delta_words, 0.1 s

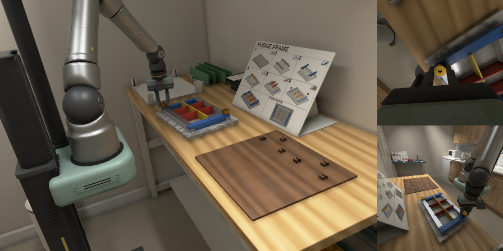R -167 451 1240, 0 100 0, 100 0 0, 29. Camera 513, -5 42 91, 99 12 0

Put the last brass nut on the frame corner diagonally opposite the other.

R down 1 cw 23 close 10
